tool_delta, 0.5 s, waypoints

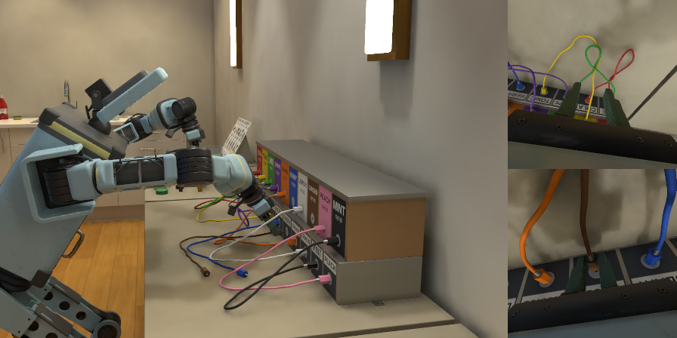R 65 506 1587, 50 86 12, -24 0 97, 19. L -208 327 1916, 26 96 5, -21 0 98, 38. Base. Camera 557, 0 19 98, 100 1 0

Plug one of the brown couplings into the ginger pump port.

R484500510501500502481 L500500500
